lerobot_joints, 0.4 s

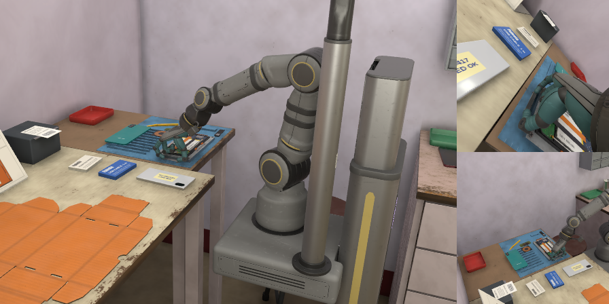R joints 22 -20 11 140 28 26 -33, 391 -21 -1, -1 4 -100, 100 1 -1, 25, tips 13 14 91, 13 65 91, 6 37 55. Torso joints 340. Base. Camera -214 1134 581, 32 -86 -39, -93 -36 3
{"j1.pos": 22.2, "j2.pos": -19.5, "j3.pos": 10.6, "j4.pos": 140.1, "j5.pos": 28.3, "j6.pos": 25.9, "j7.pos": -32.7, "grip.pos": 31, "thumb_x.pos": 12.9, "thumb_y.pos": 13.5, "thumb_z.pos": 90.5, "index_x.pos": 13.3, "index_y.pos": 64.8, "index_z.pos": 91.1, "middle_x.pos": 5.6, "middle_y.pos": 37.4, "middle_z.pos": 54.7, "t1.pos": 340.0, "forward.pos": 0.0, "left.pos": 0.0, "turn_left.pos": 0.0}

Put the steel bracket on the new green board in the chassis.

{"j1.pos": 22.7, "j2.pos": -20.3, "j3.pos": 10.8, "j4.pos": 139.3, "j5.pos": 27.5, "j6.pos": 27.4, "j7.pos": -31.8, "grip.pos": 12, "thumb_x.pos": 12.9, "thumb_y.pos": 17.1, "thumb_z.pos": 89.6, "index_x.pos": 13.3, "index_y.pos": 60.6, "index_z.pos": 90.1, "middle_x.pos": 5.6, "middle_y.pos": 37.6, "middle_z.pos": 54.2, "t1.pos": 339.9, "forward.pos": 0.1, "left.pos": -0.2, "turn_left.pos": 0.0}
